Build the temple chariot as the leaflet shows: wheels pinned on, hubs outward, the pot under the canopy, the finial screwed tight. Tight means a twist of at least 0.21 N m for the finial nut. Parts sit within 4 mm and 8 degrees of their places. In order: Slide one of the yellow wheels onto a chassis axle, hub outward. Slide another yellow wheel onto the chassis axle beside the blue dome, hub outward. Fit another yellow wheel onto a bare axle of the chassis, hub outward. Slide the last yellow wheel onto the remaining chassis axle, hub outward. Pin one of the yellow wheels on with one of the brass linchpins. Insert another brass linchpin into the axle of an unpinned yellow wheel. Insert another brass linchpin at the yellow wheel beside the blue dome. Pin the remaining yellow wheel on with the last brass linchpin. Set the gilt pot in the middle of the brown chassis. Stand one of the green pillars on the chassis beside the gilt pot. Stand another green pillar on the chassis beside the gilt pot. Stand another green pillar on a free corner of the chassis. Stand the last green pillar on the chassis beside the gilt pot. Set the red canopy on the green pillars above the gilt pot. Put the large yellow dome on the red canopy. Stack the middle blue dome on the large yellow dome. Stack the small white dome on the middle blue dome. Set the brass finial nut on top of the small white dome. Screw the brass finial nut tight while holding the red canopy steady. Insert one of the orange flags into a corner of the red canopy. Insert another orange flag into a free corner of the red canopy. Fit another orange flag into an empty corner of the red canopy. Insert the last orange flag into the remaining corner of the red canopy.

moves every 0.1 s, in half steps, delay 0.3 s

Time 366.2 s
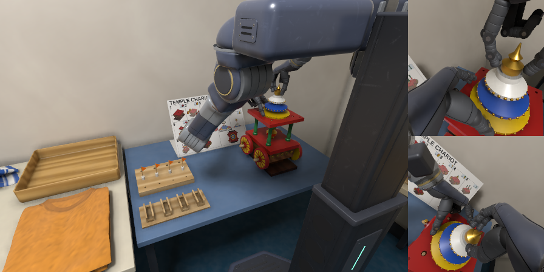C529 R582573485500600500461500592033t515523624i524570625m507571625r490540566l479539560e672520465 L572597491562576482463508407096t516512622i524396625m506394626r490460566l478461560e493586412

Ri500495500m500496500 Lt497496501
Ri499500500m500496500 Lt501497501
Ri500501500m500496501 Lt497496500m496504500
Rt500502500i500498500m499500500 Lt498496500
Rt501514497i499492498m499495498r500500499l500500499 Lt496496501
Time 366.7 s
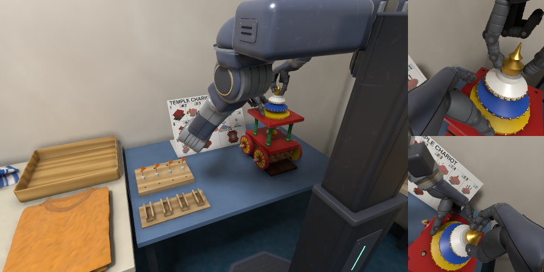C529 R582573485500600500461500592028t515522625i524564626m507565625r490540566l479539560e672520465 L572597491562576482463508407096t516512622i524396625m506394626r490460566l478461560e493586412

Rt502525493i498486496m499490495r500500497l500500497 Lt500496501m496503501
Rt503532489i497483494m500486493 Lt496495501
Rr500500497l501500497 Lt500496501
Ri497482494m500485494r500500497l501501498
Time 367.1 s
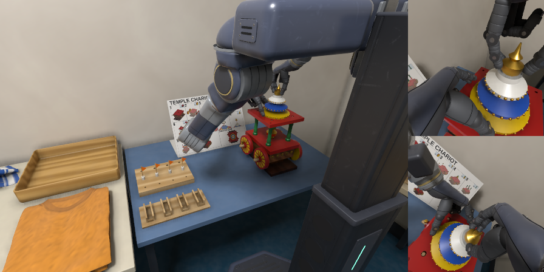C529 R582573485500600500461500592026t515523624i524564626m506564625r490540566l479539560e672520465 L572597491562576482463508407096t517512621i524396625m506394625r490460566l478461560e493586412

Rl501501498
Rr500500497l500500498
Lt500497501
R499500497500502500500r500500497l500500498 Lt495496501
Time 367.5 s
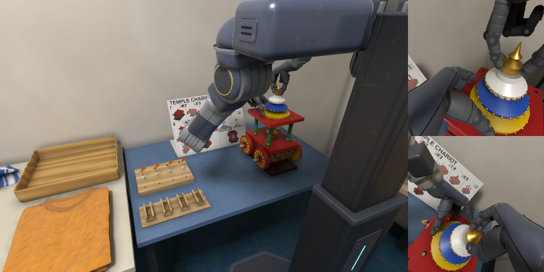C529 R582573485500600500461500592023t515526624i524563626m507563625r491540562l479540556e672520465 L572597491562576482463508407096t517511622i524396625m507394625r490460566l478461560e494586412

R499500497500512500500
R499500497500524500500 Lt496496501
R499500497500530500500t503531489r499501499l500501498
R499500497500530500500 Lt498496500
R499500497499530497500e460484527 Lt501497501
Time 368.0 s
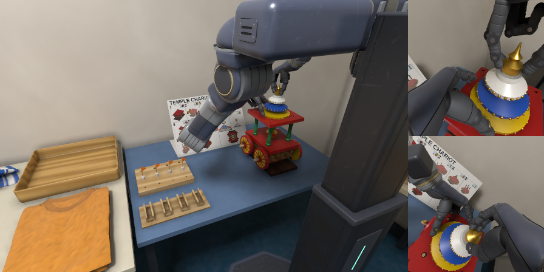C529 R582573485500600500465500594023t514525624i524563626m507563625r491540558l479540553e671520466 L572597491562576482463508407096t517512622i524396625m506394625r490460566l478461560e493586412

R499500497499530497500t509530489i498485494m498484493r500501499l500501499 Lt496496501
R502500496500518500500 Lt497496501
R502498496500506500500t513530489m498483492r500501499 Lt497496501
Lt496496501
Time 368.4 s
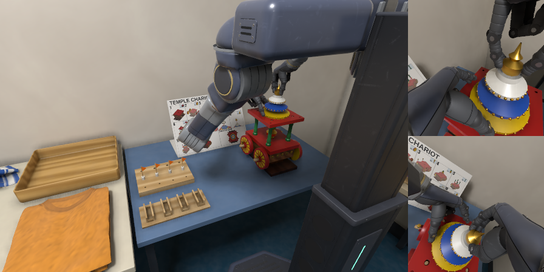C529 R582573485500600500487500599022t509526624i524561626m507564626r490541557l479541551e663518472 L572597491562576482463508407096t517512622i524396625m507394625r490460566l478461560e493586412

Rt514530489r500502499 Lm495503502
R499498497498502499500 Lt499496501
R498498499498512499500t513529490i495484494 Lt497496500
R498500499500522500500 Lt499496501m495502501
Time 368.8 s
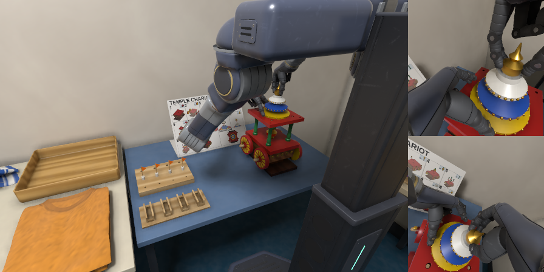C529 R582573485500600501495499600021t509527623i526561625m506565625r490542556l478542551e660517473 L572597491562576482463508407096t516512622i524396625m507394625r490460566l478461560e493586412

R498500499500528500500t514529489 Lt497496501m495502500
R498498499498528499500 Lt498496501
R499498497498518499500t516530489 Lt497496501
R501498498
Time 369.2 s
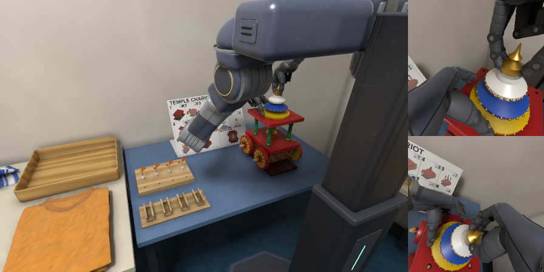C529 R582573485500600500500500600021t510527623i526561625m506564625r490543556l478542551e657517475 L572597491562576482463508407096t516512622i524396625m506394626r490460566l478461560e493586412

Lt501496501
Lt497496501m495502500
Rt513523493i497488496m500486495
R501498498500502500500t504508499i499496499m500495499 Lt501497501
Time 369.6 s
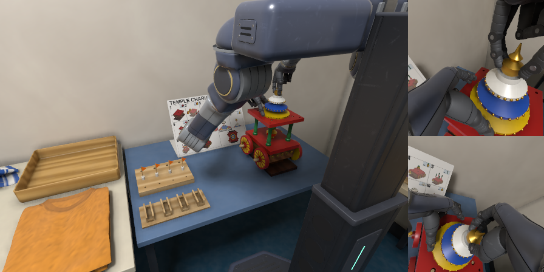C529 R582573485500600500515500599021t510527624i525560625m506565625r490543556l478542551e653517478 L572597491562576481463508408096t516512622i524396625m506394626r490460566l478461560e493586412

R503498499500498500500t500499500i500501500m500501500 Lt497496501
R504500497500488500500t500498500i500502500m500502500e518496491
R504500497500478500500t500497500i500504500m500503500 Lt501497501
R505500498500470500500t500496500i499504500m500503500 Lt496496501
R505500498500462500500t502493500i500512499m500508499r500498504l500498504 Lt498496501
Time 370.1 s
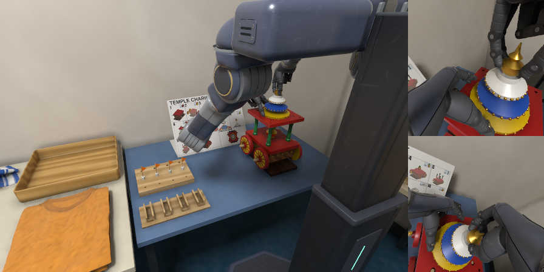C529 R582573485500600500512500599024t510525624i526561626m506567626r490543556l478542551e653517477 L572597491562576481463508408096t517512622i524396625m506394625r490460566l478461560e493586412

R504500500498446499500t503496500i499512499m500506499l500499503e566512456 Lt496496500
R502500501500436500500t504498500i498510499m501503499r500498507l501498506 Lt496496500
R499498502501456503500t503501500i498502500r500500504l500499503 Lt498496500
Ri499498500r500500504 Lt497496501m496503501
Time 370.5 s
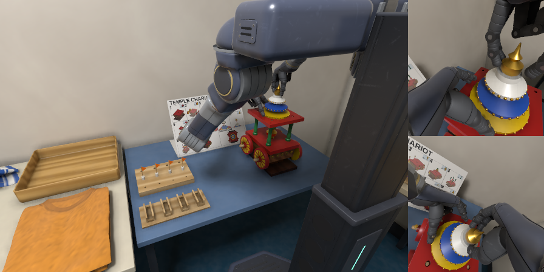C529 R582573485500600500492500600034t511521624i525568625m506571626r490543556l478541551e662518473 L572597491562576481463508408096t516511622i524396625m506393625r490460566l478461560e493586412

Ri500497501l500500502 Lt501497501
Rr500500502 Lt497496501
Rr500500502 Lt498496501
Rl500500502 Lt496496501m496503502
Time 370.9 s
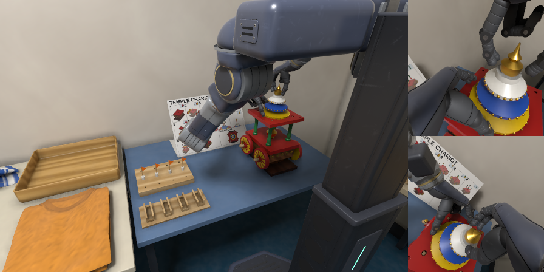C529 R582573485500600500461500592040t515520624i524575625m507574625r490541563l478539556e672521465 L572597491562576482463508407096t516512622i524396625m506394625r490460566l478461560e493586412

Rt500504501i500494500m500496501r500499501l501500502
Lt499496501
Rt500504500i500494500m500495500 Lt497496500
Rt500505500i500494500m500494500 Lt501497501
Rt500506500i500494500m500494500 Lt496496501
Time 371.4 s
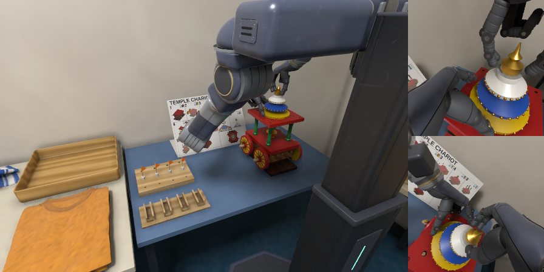C529 R582573485500600500462500592038t515520624i524573626m507574625r490541566l478539559e672521465 L572597491562576482463508407096t516511622i524396625m506394626r490460566l478461560e493586412

Rt500500499i500494500m500494500 Lt497496501
Rt500499499i500499499m500494499 Lt497496501
Rt501514497i499493498m499495498r500500499l500500499 Lt496496500m496503500
R501500498t502527493i498489496m499491496r500500497l500500497
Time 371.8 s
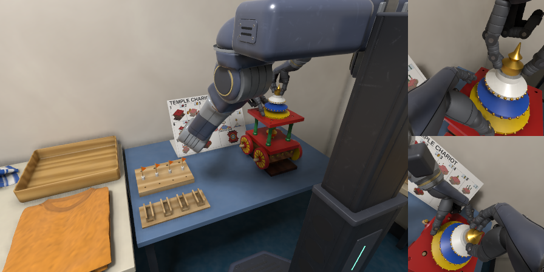C529 R582573485500600500462500592027t515525625i524565626m507566626r490540566l479539560e672521465 L572597491562576482463508407096t517511622i524396625m506394626r490460566l478461560e493586412

Rt502528492i498488496m499490495 Lt498496501
Rt502524493r500500497l501500497 Lt497496501
Rr500500497l501500498 Lt496496501m496503501
Rl501500498 Lt497496501
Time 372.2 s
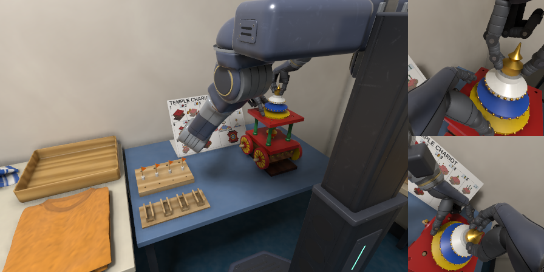C529 R582573485500600500461500592023t515526624i524564625m506565626r490540564l479539558e672521465 L572597491562576482463508407096t516512621i524396625m506393625r490460566l478461560e493586412

Rr500500497l500500498
Lt501497501
Rr500500497l500500498 Lt496496501
R501498498500506500500 Lt497497500
R501500498500518500500r499501498l500501498e480486514
R498500499500528500500 Lt496496500
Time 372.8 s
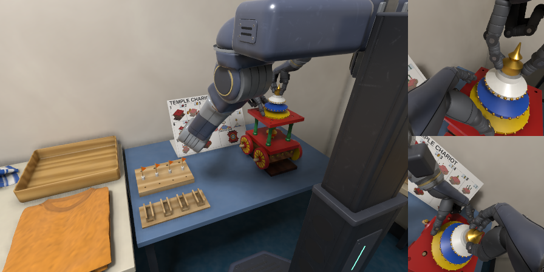C529 R582573485500600500462500592023t515526624i524563625m506564625r491540559l479540554e672521465 L572597491562576482463508407096t517511622i524396625m506393625r490460566l478461560e493586412

R498498499501532498500t503524492m500489495
R500498500501532498500t505527491i497487496m500486494r500501499l500501499 Lt496496501
R500498500500530500500t507530489i497486495m499484493
R501498498500524500500t509531489i497486495m499483493r500502499l500501499 Lt498497501
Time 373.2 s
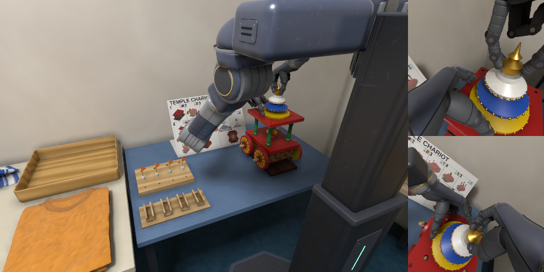C529 R582573485500600500476500597023t512527624i524563625m506566625r490541557l479541552e668519468 L572597491562576482463508407096t516512621i524396625m506393625r490460566l478461560e493586412

Rt511531488 Lt496496501m496504501
Rt513531488 Lt497497501
Lt501497501
Rt514531488m498482492 Lt498497500
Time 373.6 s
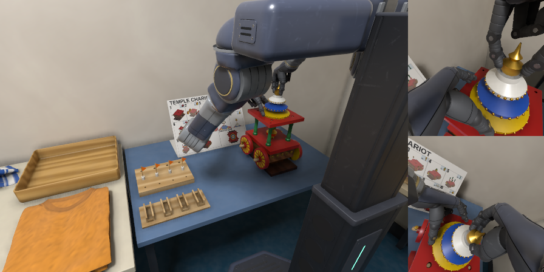C529 R582573485500600500494500600022t508527624i524561625m507566626r490542556l478542551e661518473 L572597491562576481463508407096t516511622i524396625m507393625r490460566l478461560e493586412

R501498498500508500500 Lt496496500
R501498498500518500500t515531488
R500498500498526499500e465490516 Lt498497501
R500498500498530499500 Lt496496501
R500498500500524500500t517531487 Lt497496501
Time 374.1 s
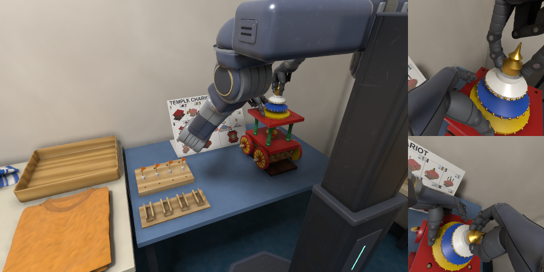C529 R582573485500600501496499600021t509528624i524561625m508566626r490543556l478542551e659517474 L572597491562576481463508408096t517511622i524396625m507393625r490460566l478461560e493586412

Lt500497501
Rm497480491 Lt496497501m495505501
Rt517532488 Lt497497500
Lt497497500
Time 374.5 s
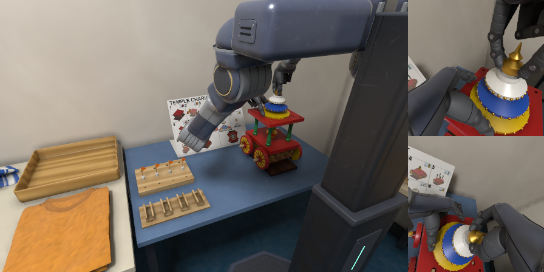C529 R581573485500600501514499599021t510528624i524560625m508567626r490543556l478542551e653516477 L572597491562576481463508408096t516511622i524396625m507393625r490460566l478461560e494586412

Rt515531489i497489496m498481492 Lt496496500
Rt508515496i499495498m499491496 Lt497497501
Rt499500500i501500500m501500500 Lt499497501
Rt500499500i500502500m501502500 Lt497497501
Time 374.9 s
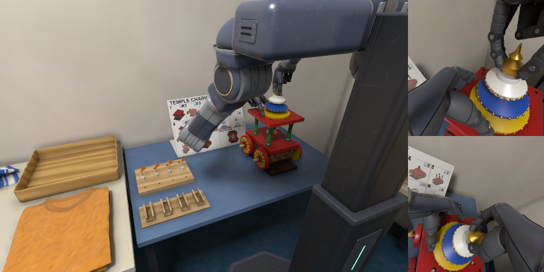C529 R581573485500600501514499599022t511527624i524560625m507567626r490543556l478542551e653516477 L572597491562576481463508408096t516511622i524396625m507393625r490460566l478461560e493586412

Rt500497500i499503500m501502500 Lt500497500
Rt501497500i499504500m500503500 Lt496496500
R501500498t502493500i500510500m500507500r500499502l500499502 Lt497496500
Rt503495500i500511500m499504500r500499504l500499503 Lt497496501
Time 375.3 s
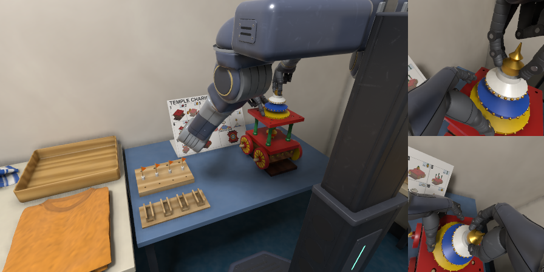C529 R581573485500600500515500599025t510525624i525562625m507569626r490543556l478542551e653516477 L572597491562576482463508407096t517511622i524396625m506394625r490460566l478461560e493586412

Rt503497500i500508500m499502499r500497505l501498506
Ri499502500r500499506l500499504
Rt502501500l500500503
Rr500501503l500500502 Lt496496501
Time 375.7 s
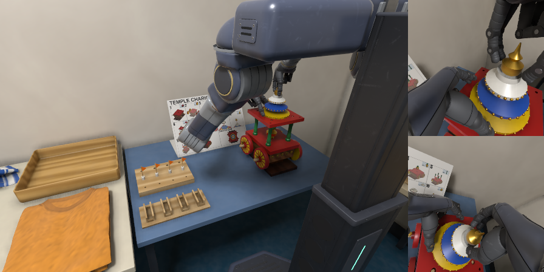C529 R582573485500600500516500599040t513519624i524573625m507575626r490541559l478541553e653516477 L572597491562576482463508407096t517512621i524396625m506394625r490460566l478461560e493586412

Rr500500502
Rr500500502 Lt498496501m496504502
Rl501500501 Lt496496501
Rr500500501 Lt497496501
Lt501497501
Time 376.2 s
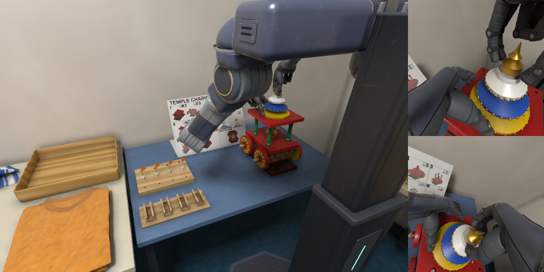C529 R582573485500600500516500599040t515520624i523574625m506574625r490540565l478540558e653516478 L572597491562576482463508407096t516511622i524396625m506394625r490460566l478461560e493586412

Rl500499501 Lt498496501m497504501
Lt498497501
Lt496496500
R502500501 Lm497503500
Lt500497500
Lt496496501
Lt498496501
